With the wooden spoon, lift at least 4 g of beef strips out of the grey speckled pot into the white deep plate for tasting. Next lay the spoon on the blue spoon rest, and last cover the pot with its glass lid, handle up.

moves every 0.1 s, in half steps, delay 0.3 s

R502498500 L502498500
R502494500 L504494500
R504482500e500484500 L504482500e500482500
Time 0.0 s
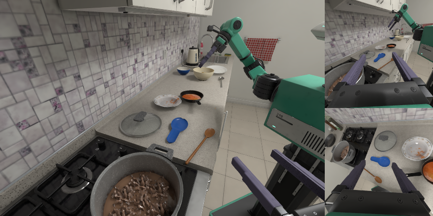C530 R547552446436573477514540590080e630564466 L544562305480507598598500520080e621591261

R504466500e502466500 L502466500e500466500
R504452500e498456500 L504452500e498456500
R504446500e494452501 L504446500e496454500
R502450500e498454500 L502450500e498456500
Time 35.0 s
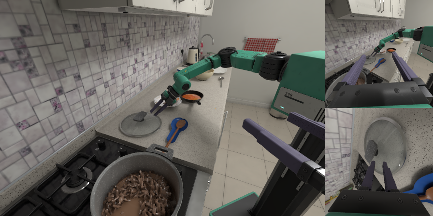C530 R483617437423562489563578503022e591546464 L544539306480507598598500520080e621568261

R493502527497492543500
R491512531499494542500
R488516517498494532500e438520465
R489518507498496520500
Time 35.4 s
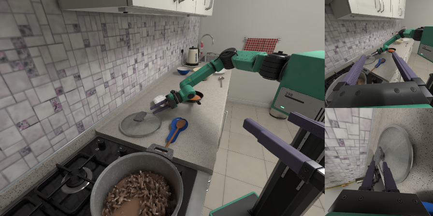C530 R481618444406530481530595504022e589548463 L544539306480507598598500520080e621568262

R496514500
R500502498
R502496500500502502500
hold
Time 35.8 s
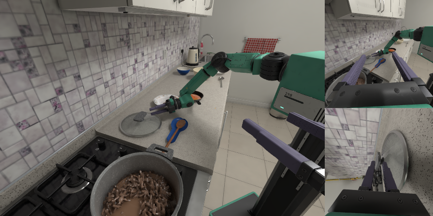C530 R479622446404518478517598504022e579552457 L544539306480507598598500520080e621569262

hold
hold
hold
R504498498
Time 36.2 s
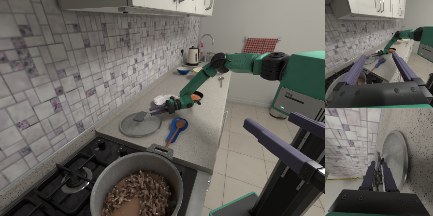C530 R479621446404517479517599504022e579552457 L544539306480507598598500520080e621569261

R504498496
hold
hold
hold
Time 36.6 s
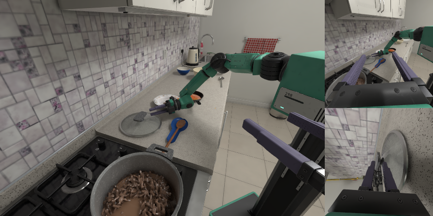C530 R479621445404517479517599504022e579552457 L544539306480507598598500520080e621569262

R490500499
R479502496
R471502493e484514484
R469498491e486516485
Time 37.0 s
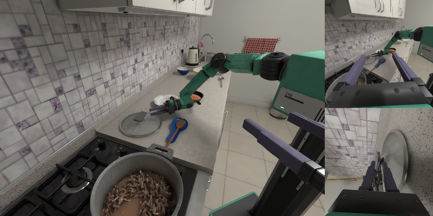C530 R477622445404517479517599504022e578552456 L544539306480507598598500520080e621569261

R471498493e484514484
R475496493500500500500e486514485
R487498495e493508491
Re498502496
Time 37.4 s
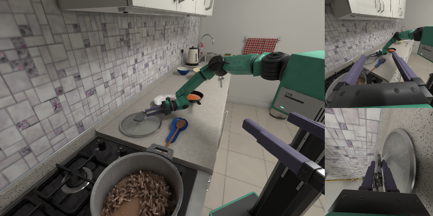C530 R470622444404517479517599504022e574556453 L544539306480507598598500520080e621569262

hold
R504496500500500500478
hold
R502498498
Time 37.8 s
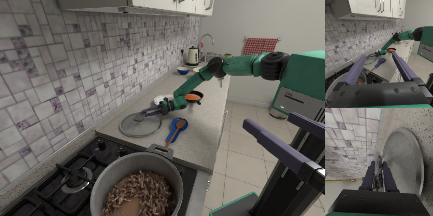C530 R469622444404517479517599504022e573557452 L544539306480507598598500520080e621569262

hold
hold
hold
hold
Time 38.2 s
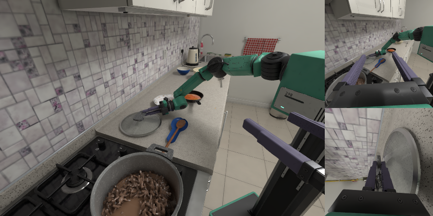C530 R469622444404516479516599503012e573557452 L544539306480507598598500520080e621568262

hold
R504502498
hold
hold
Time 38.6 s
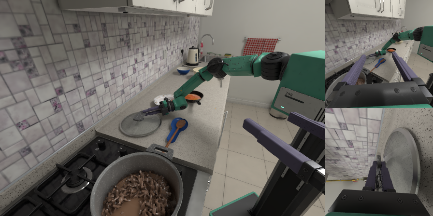C530 R469622444403515479515599503012e573557452 L544539306480507598598500520080e621568262

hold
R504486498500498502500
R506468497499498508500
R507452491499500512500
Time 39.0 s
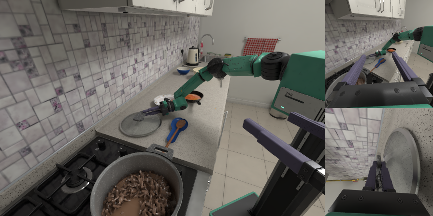C530 R469621443403514479514599503012e573557452 L544539306480507598598500520080e621568262

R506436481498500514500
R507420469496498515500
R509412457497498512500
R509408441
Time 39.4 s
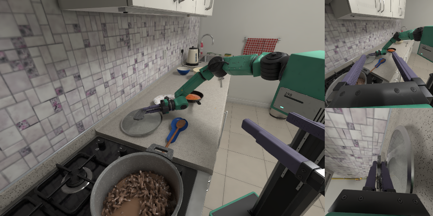C530 R470613442402506479506600502015e576555455 L544539306480507598598500520080e621569262

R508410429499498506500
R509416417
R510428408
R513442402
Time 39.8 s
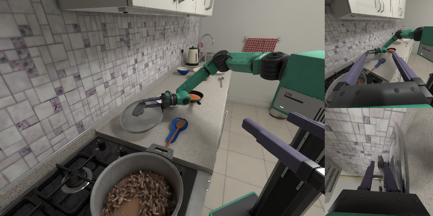C530 R471595430402502478502600501029e583549460 L544539306480507598598500520080e621569261

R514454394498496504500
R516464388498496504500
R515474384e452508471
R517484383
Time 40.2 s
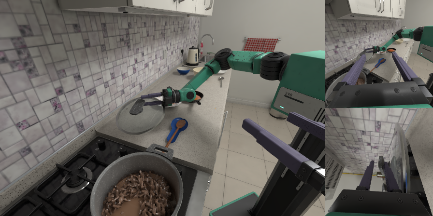C530 R473582406403500477500600500010e583548460 L544539306480507598598500520080e621568262

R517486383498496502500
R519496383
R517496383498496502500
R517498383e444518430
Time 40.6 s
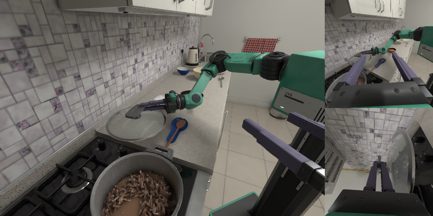C530 R476581384403501476501600501010e572551453 L544539306480507598598500520080e621568261

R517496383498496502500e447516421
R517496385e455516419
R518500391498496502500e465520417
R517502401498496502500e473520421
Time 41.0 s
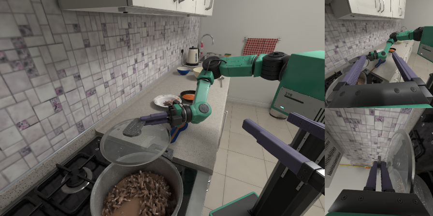C530 R478581358403501475501600501010e560555437 L544539305480507598598500520080e621569261

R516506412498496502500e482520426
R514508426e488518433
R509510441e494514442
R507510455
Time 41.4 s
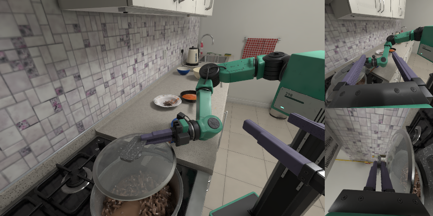C530 R482583334404501473500600501010e554559420 L544539305480507598598500520080e621569261

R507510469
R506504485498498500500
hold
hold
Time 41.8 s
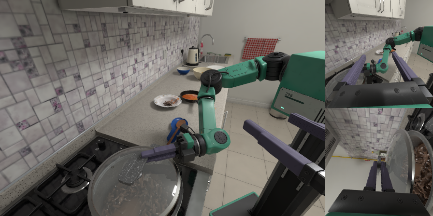C530 R483586324404501473501600501010e553562409 L544539305480507598598500520080e621569261

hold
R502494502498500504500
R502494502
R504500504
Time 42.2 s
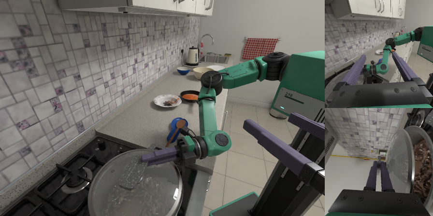C530 R483586324404501472501600500010e553562409 L544539305480507598598500520080e621569261

R505508509
R505514511
R505514509498500504500
R505514506
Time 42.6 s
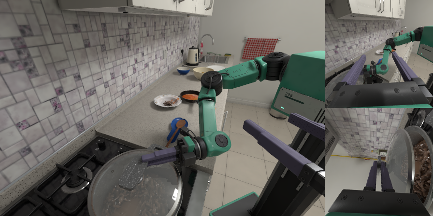C530 R483588325404500472500600500010e554563409 L544539305480507598598500520080e621569261

R502510504
R502506502498500500500
hold
hold
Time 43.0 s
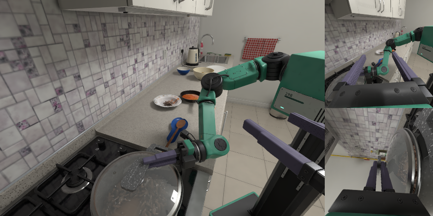C530 R483591326404499472499600500010e554565409 L544539305480507598598500520080e621569261

hold
hold
hold
hold
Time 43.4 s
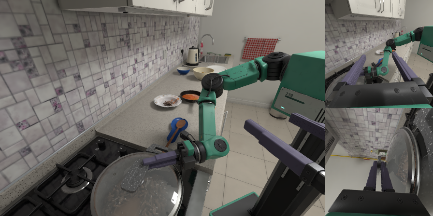C530 R483591325404499472499600500010e554565409 L544539305480507598598500520080e621569261

R503500506500500500512
R505500506
R517500510
R532496513500500500500
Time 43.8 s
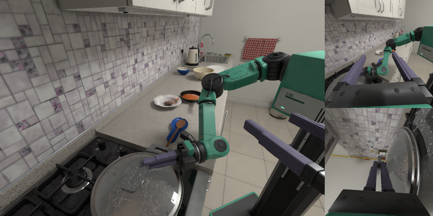C530 R483592325404499472499600500015e554565409 L544539305480507598598500520080e621569261

R544492513502500496500
R548484515503500492519e498488522
R548468515504500483500e495474529
R546452515507500473519
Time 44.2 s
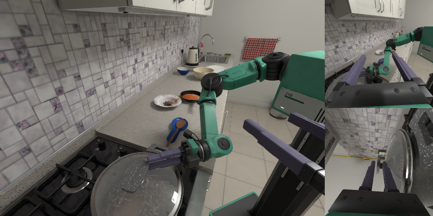C530 R490591328404502472502600501036e555565412 L544539305480507598598500520080e621569261

R544438513510502463500
R544432513512502460513
R540440512510500465500
R533452508509498471500
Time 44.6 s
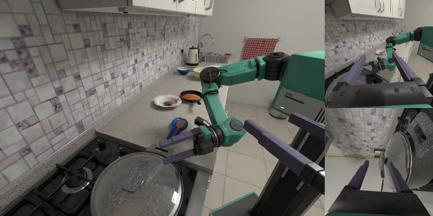C530 R499582330406521473520598505060e554558419 L544539305480507598598500520080e621569261

R519472506504500483500
R506488503
R502496500500500500500
hold
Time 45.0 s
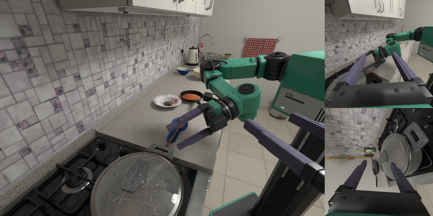C530 R505572332413542474540591512073e553551421 L544539305480507598598500520080e621569261

hold
hold
hold
hold
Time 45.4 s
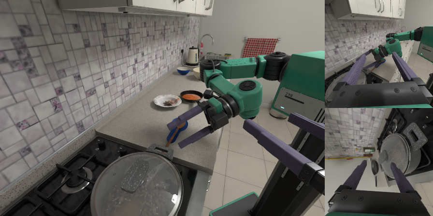C530 R505572332413542474540591512073e553551421 L544539305480507598598500520080e621569261

hold
hold
hold
hold
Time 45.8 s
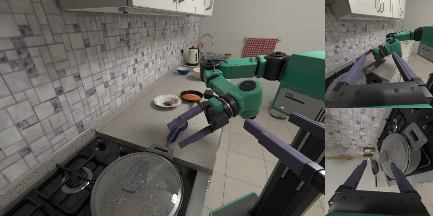C530 R505572332413541474540591512073e553551421 L544539305480507598598500520080e621569261

hold
hold
hold
hold
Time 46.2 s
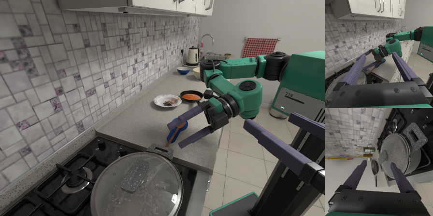C530 R505572332413541474540591512073e553551421 L544539305480507598598500520080e621569261

hold
hold
hold
hold
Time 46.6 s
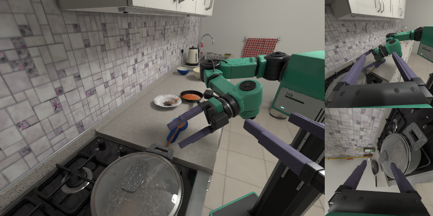C530 R505572332413541474540591512073e553551421 L544539305480507598598500520080e621569261

done
